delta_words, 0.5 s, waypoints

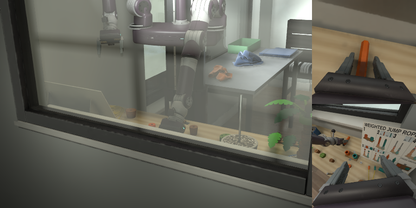R -227 419 1861, 3 67 -74, -100 1 -4, 94. L 8 727 1459, -38 71 -60, -85 -1 53, 56. Base. Camera 766, -1 34 94, 100 3 0

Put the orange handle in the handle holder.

R right 0 L left 1 down 18 near 2 tipnear 1 close 40
